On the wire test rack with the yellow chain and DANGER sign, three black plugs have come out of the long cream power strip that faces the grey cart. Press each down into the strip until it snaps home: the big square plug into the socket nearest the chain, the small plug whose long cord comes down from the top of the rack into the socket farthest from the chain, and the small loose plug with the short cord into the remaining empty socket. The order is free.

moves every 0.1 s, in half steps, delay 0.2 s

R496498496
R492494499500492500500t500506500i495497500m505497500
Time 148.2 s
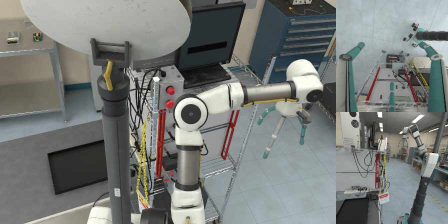C542 R607714454500600499400500509175t500404700i583548700m417548700e519660429

R488490501498482498500t500512500i490494500m510494500
R482486505496468496500t500511500i490494500m510494500
R476484508494458496500t500511500i491495500m509495500
R473482510492452497500t500511500i490495500m510495500
R473482510492450497500t500511500i491495500m509495500
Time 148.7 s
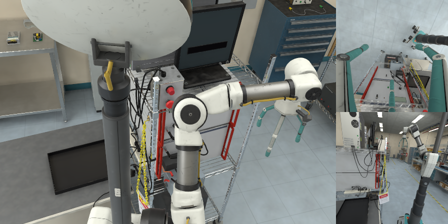C542 R606712455501600498400501498154t500417700i572541700m428541700e519660428

R472482508492450497500t500511500i491495500m509495500
R472482508492450497500t500511500i491494500m509494500e493490484
R472482508492450497500t500511500i491494500m509494500e493490482
R472482508492450497500t500511500i490494500m510494500e493490482
R472482508492450497500t500511500i490495500m510495500e493492484
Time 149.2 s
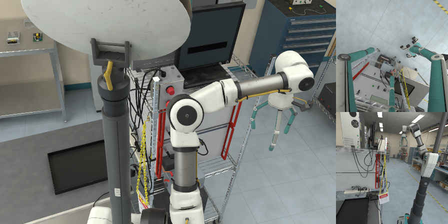C542 R601709457505600493406502466117t500436700i557533700m443533700e515659426

R473480510492448497500t500511500i490495500m510495500e491492485
R471480510492448497500t500512500i490494500m510494500e491492485
R470482508492448497500t500512500i490494500m510494500e489492483
R472482508492450497500t500512500i490494500m510494500e489492483
R472482508492450497500t500512500i489494500m511494500e491492483
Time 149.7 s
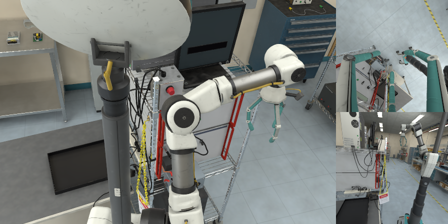C542 R597706459510599490423501436079t500456700i541523700m459523700e512657422

R472482508492450497500t500512500i489494500m511494500e491492483
R470482508492450497500t500506500i491495500m509495500e489494481
R470480508492450497500t500504500e489492479
R472480506492450497500t500505499i495497499m505497499
R472480506492448497500t500501500i499499500m501499500
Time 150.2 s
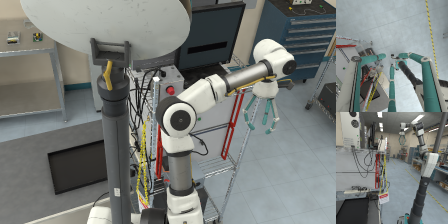C542 R593703461516598488449498414044t500472700i525514700m475514700e508655418

R472482506492448497500
R472482508492448497500
R470482508492450497500
R472482506492452497500
R474484506494454496500
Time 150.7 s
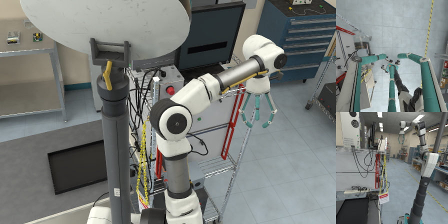C542 R588700463522597489481493402040t500474700i523513700m477513700e505654413

R478484504494458496500
R478486504494462498500
R482488501496470498500e505492480
R484490503496476498500
R490492501498482498500
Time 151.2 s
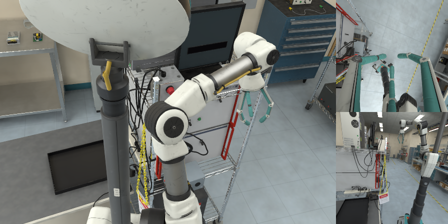C542 R585697464527596492510489401040t500474700i523513700m477513700e502653409

R492494499
hold
hold
hold
hold
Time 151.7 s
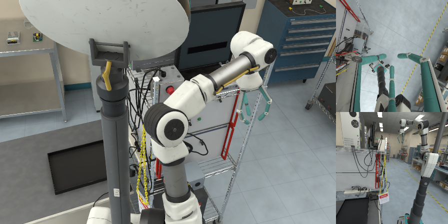C542 R583696465528596493519487403040t500474700i523513700m477513700e501652406

hold
hold
R494496494
hold
R494496494
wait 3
B500501502
B498509509
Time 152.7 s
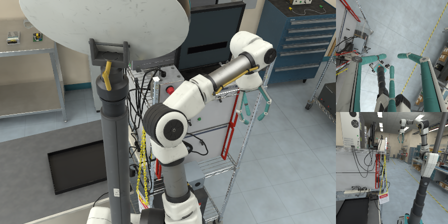C542 R583696465528596493519487403040t500474700i523513700m477513700e501652406

B495521522
B491534537
R470490497500500498500 B488545550
B486554559
B484560566
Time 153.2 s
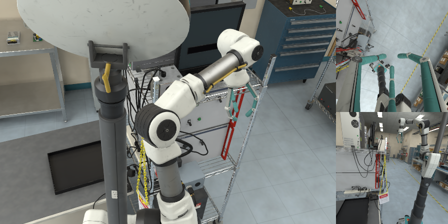C542 R569697471528596495527487405040t500474700i523513700m477513700e490652406

B483562569
B482561569
B483557566
B485552560
B488544551
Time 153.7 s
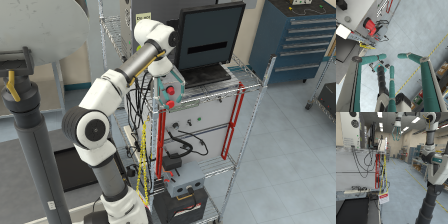C542 R504696482530595502549487414040t500474700i523513700m477513700e450653401

B491533538
B494521525
B498509511
B508502502
B522500498
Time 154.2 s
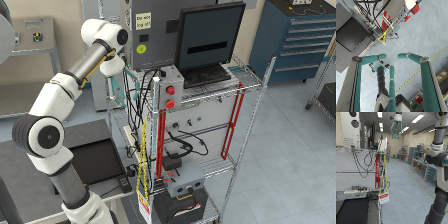C542 R469695481529595507561487422040t500474700i523513700m477513700e427652393

B536502499
B548504500
B556505500
B560505500
B560504500
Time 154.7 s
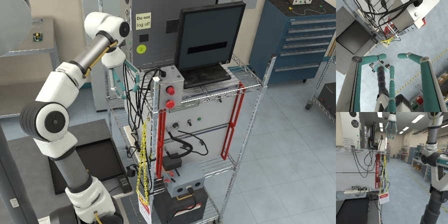C542 R467697497528596506561487422040t500474700i523513700m477513700e421652405

B555503500
B546501500
B533500500
B518500500
hold
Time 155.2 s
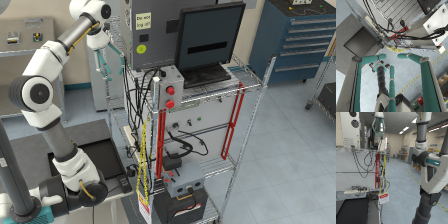C542 R452696523529596506561487422040t500474700i523513700m477513700e407652431

hold
hold
hold
hold
hold
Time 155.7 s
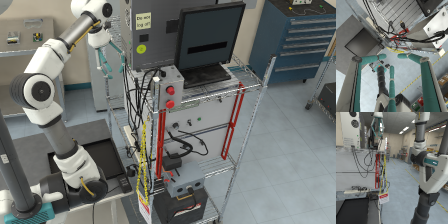C542 R452696524528596507561487422040t500474700i523513700m477513700e406652435

hold
hold
E492498
E469493
E435485
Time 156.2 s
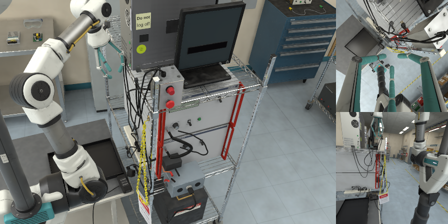C542 R452696525528596506561487422040t500474700i523513700m477513700e406652435

E402477
E379472
E373471
E384473
E411480
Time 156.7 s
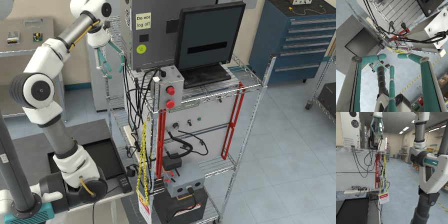C542 R452696525528596506561487422040t500474700i523513700m477513700e406652436

hold
hold
hold
hold
hold
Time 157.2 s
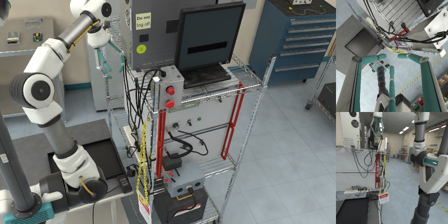C542 R452696525528596506561487422040t500474700i523513700m477513700e406652436

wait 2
R513506527t500501500i499500500m501500500
R531518559
R553530591500498500500t500506498i492496498m508496498
R571538607t500502500i499499500m501499500
R583540600
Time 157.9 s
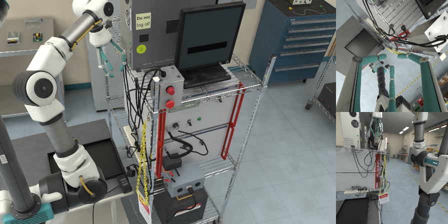C542 R454697530528596507561487422038t500475700i522513700m478513700e407652439

R589538584e572514589
R583534565e568514574
R575530551e562514561
R562524539e551512550
R549520529e541512541
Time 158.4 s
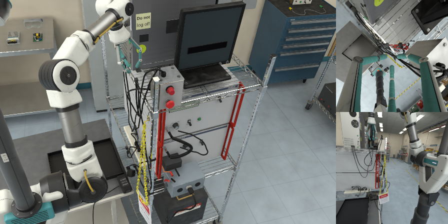C542 R470705548528596506562487423035t500476700i521512700m479512700e419654457

R530510516e529508527
R516504506
hold
hold
hold
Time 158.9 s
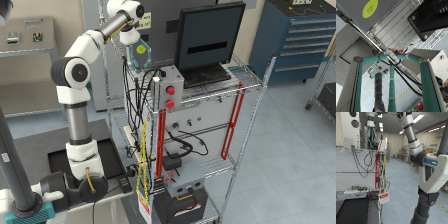C542 R478709554528596507562487423035t500476700i521512700m479512700e426656463

R510520492
R521544487499500503500
R531562485
R534568484498500505500
R535566485
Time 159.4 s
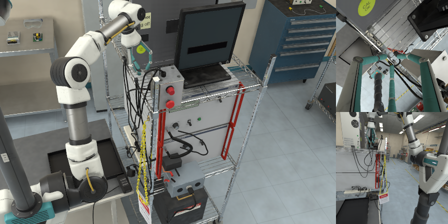C542 R480712553528596506562487423035t500476700i521512700m479512700e426656463

R531560485
R523550488499500503500
R517538489499500503500
R510524492
hold
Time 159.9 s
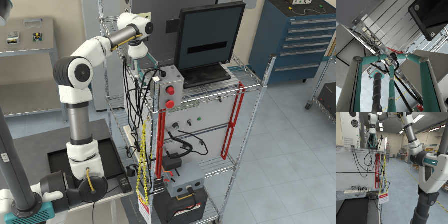C542 R486725551525597505563488423035t500476700i521512700m479512700e428655463

hold
hold
hold
hold
R503512497
R507528497e517504510
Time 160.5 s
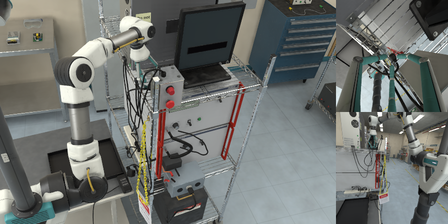C542 R487727551524597505563488423035t500476700i521512700m479512700e429655463

R509540496
R510538498
R506526498
hold
R503514497t500505500i495497500m504497500
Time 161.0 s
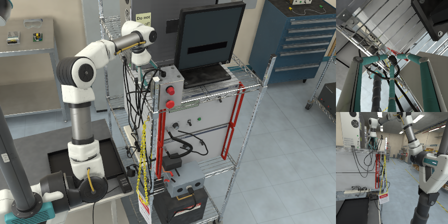C542 R489732551524597505563488423034t500477699i521512700m480512699e431656464

Rt500510500i490494500m508494501
Rt500504499i494497498m505496499
Rt500512496i484491494m514490495
Rt500521493i474485489m524485490
Rt500522493i473485489m525485490
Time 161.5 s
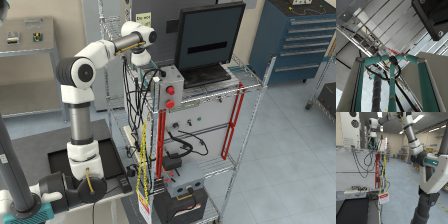C542 R488733551524597506563489423023t500482699i516509699m485509699e431656464

hold
hold
R489484494
R470462491
R443454487
R419454482t500516495i478488491m521486492e435502484
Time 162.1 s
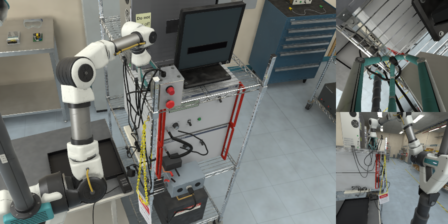C542 R488733551524597505563488423020t500485698i515508699m487509698e431656464

R408466478e429506486
R412474481e436508488
R427482485m521487491
R445488488
R466492490t500518494i475486490m523485490
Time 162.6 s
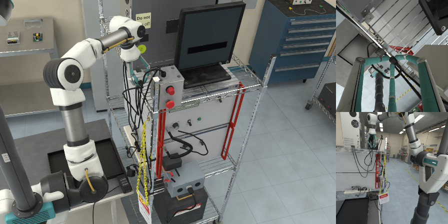C542 R476726549525597505563488423020t500485698i515508699m486509699e420656460

Rt500519494i474485489m525485489
hold
Rm524485489
hold
Rt500516494i472486488m523490490
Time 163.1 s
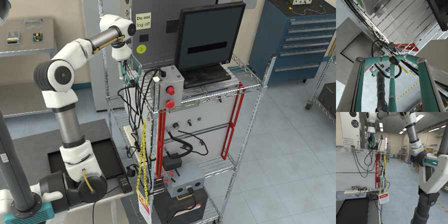C542 R469725547525597505563488423019t500485698i515508699m487509699e415656458

hold
hold
Ri473485488m524491490
R483494496
R453490496501504502500
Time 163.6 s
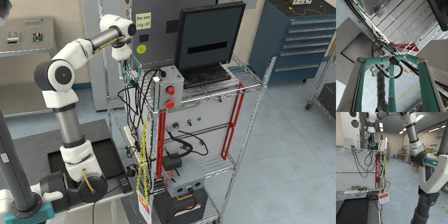C542 R469725548524597505563488423016t500488698i515508699m488506698e415656458

R418484500500506504500m524492490
R386480502500510506500
R370478511500510506500
R365478524500510506500
R370478541499508507500m524492490
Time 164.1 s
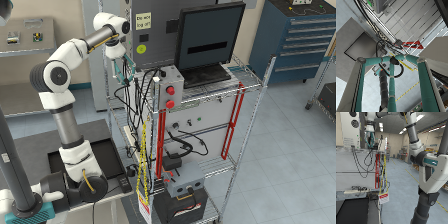C542 R459724548523597504561489421016t500488697i515508699m488507698e410658458

R380480561
R393482577
R407484584e523550590
R421486581i472488488m524492490e532552593
R432488572e538552590
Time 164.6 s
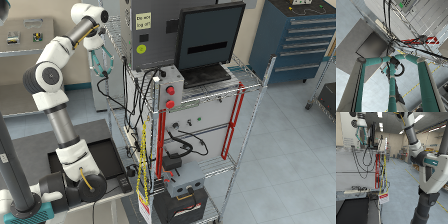C542 R435720557520598503557491418016t500488697i516507699m489508698e404664465

R444488558e539552583
R455490547e542548576
R466492532t500513495i470489488m523489490e539542562
R479494517e528530542
Re520518526
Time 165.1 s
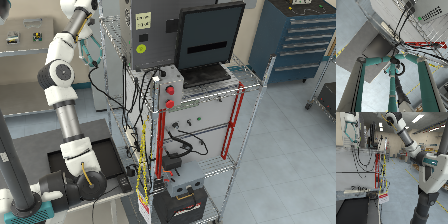C542 R422718572520598503557491418016t500490697i517507699m490510698e409673481

Rt501513495i469490488
R495496493
hold
hold
hold
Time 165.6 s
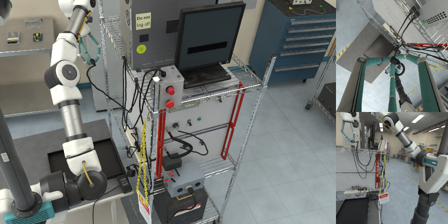C542 R419718575520598503557491418016t500490697i517508699m490509698e412676485

hold
Rt501512495i468490487
R499496492
Rt501512496i468491487
hold
Rt501511496
hold
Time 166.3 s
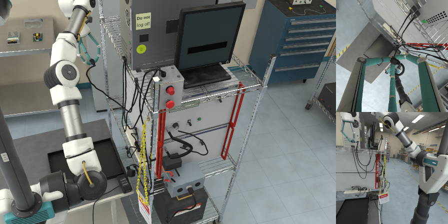C542 R419718574520598503557491418016t500490697i516508699m489509698e412676484

hold
Rt501511497i470488488m525492490
hold
R498500494500502500500
R498506496500506500500t501511496
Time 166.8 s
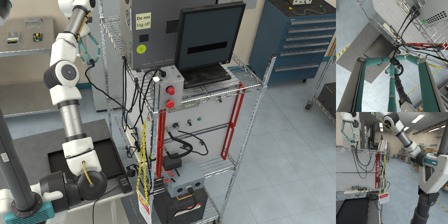C542 R419718574520598503557491418016t500489697i515510699m488508699e412676484

R497516499500514500500
R496530502501524502500t501511496m526493490
R495544504500534504500
R495560509500546506500e490538528
R496574510502558510500t501510496m526493489e483544531
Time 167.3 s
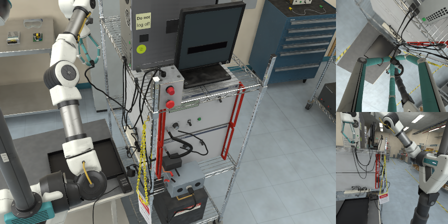C542 R419720575520598502552491415016t500489698i515510699m488508699e411677485

R495588513502572510500t501510496e474554530
R495600513505582511500t501510496e467558531
R493610514507594512500t501510496e458568530
R494618516510604513500t501510496m527494489e451578527
R494622516512614512500t501509496e443588524
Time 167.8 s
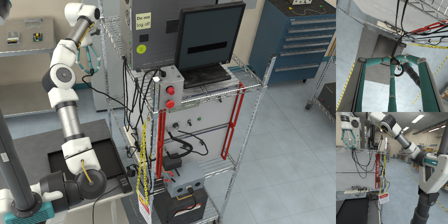C542 R418735577514599496516494401016t500490697i515509699m488509699e406684489

R492624516515620511500t501509497e433600521
R490622517516622508500t501509497e429614517
R485616517519622505500t501509497e427626513
R481606517520618502500t501509497e432632509
R476598514520612500500t501509497e441636505
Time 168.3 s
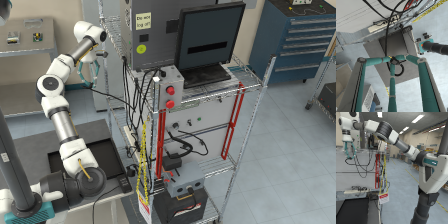C542 R416759581503600498445500417016t500489697i515509699m488509699e393701492

R472588512519604499500t501509497e451634501
R467580509516596498500t501509497e463632500
R464570508516588496500t501509497e477628501
R459564506513580495500t501509497
R458558504512572493500t501509497
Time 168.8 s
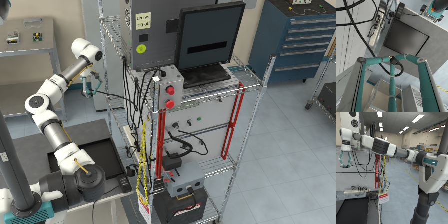C542 R412779585505600508403507476016t500489697i515509699m488509699e381726492

R458552502510566494500t501509497e499586498
R457546501510558492500t501508497e508586503
R458542498508550492500t501508497e514582507
R460536497506544493500t501508497e516562506
R462530496505536496500t501508497e515546505
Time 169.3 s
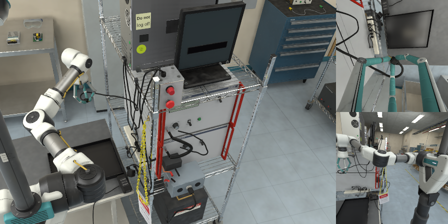C542 R405790587514598511404511526016t500489697i515509699m488509699e377744491

R467522494505530496500t501508497e511530506
R474518494503524497500t501508497e511520506
R480512493t501508497e511516506
R487506495502510499500t501508497i469489487e509508507
Rt501508498
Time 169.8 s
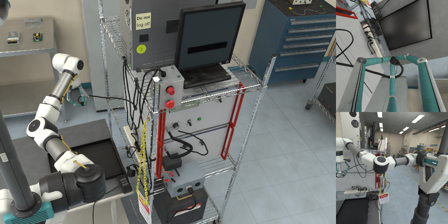C542 R399797587521597510414514549016t500489697i515509699m488509699e379754491

Rt501505499i474491490m521495492
Rt501503500i477493492m518495493
Rt501504499
Rt501504499i473490489m519497493
R498498496t501505498i472488488
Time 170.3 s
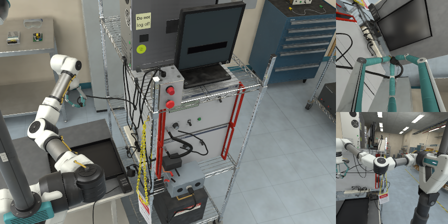C542 R398798587522597509416514553017t500488698i515509699m487508699e379755491

Rt501505498i473488489
Rt501505499i476490491
Rt501505499i477490491
R499496498t501505499i476489491
Rt501505498i475489490
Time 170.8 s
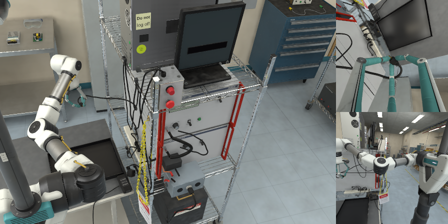C542 R398798587522597509416514553017t500488698i514510698m486507699e379755491

Rt501505498
Rt501506498i476489491
Rt501505499
Rt501505499
Rt501506498
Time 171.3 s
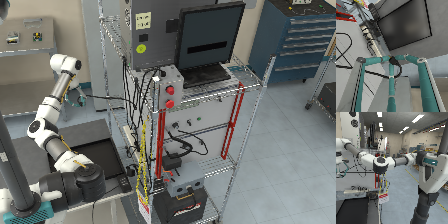C542 R398798587522597509416514553017t500488698i514509698m486507699e379755491

R498502496t501506498i476489490m520498493
R498510496t501506498e502504506
R498522496t501506498e500512504
R498536496t501506498e500526504
R497550497t501506498i476488491e499536503
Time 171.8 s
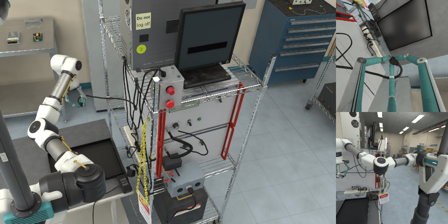C542 R398798587522597509416514553017t500488698i514509698m486507699e379755491

R498558496t501506498e498544501
R498562496t501506498e500548504
R498558496t501506498i476488490e502550504
R498554496t501506498e502548506
R498552496t501506498e502548504
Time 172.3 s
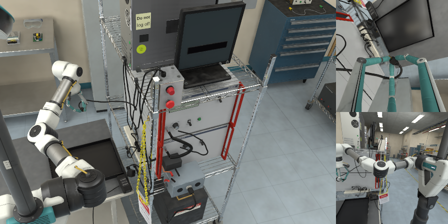C542 R398808587522597509416514553017t500488698i514509699m486507699e378762490

R498552496t501507497i475487489m522498492e503550507
R498554496t501509497i473485488m525497491e502552506
R498552496t501510497m526497490e505556507
R498552496t501511496m528496489e506554508
R498544496t501511496m528497489e506550508
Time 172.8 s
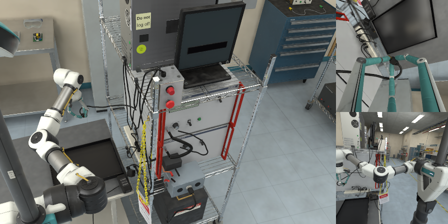C542 R398819587522597509416514553016t500488698i514509699m487507699e377772490

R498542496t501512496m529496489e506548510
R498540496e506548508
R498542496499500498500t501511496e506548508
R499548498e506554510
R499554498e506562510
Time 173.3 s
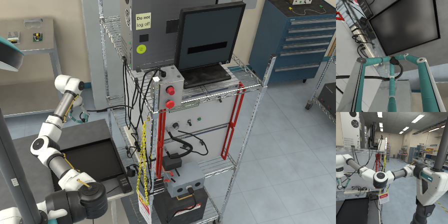C542 R398829587522597509416514553016t500489697i515508699m488508699e377782490

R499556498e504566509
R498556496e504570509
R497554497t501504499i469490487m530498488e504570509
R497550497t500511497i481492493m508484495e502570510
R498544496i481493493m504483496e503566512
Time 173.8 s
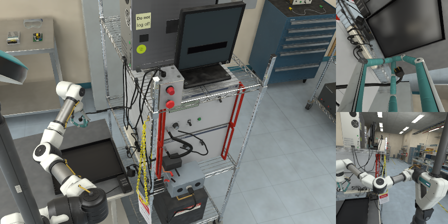C542 R398839587523597509416515553001t500495695i506500695m504509693e377794491

R500482496t500513496i480494493m505484496e502500510
Rt500513495i478495491m507486495e506468504
Ri477495491e509448501
Rt500513496
Ri477495491m507486495
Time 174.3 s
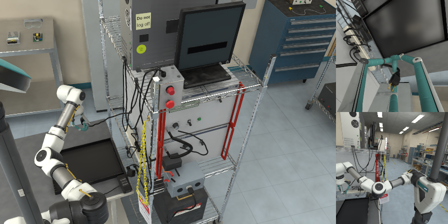C542 R398843587523597509416515553001t500497696i507496696m507505693e376800492

Rt500490504i504508503m482504507
Rt500489504i504508503m478505508
Rm476505507
Ri501505501m485502503
hold
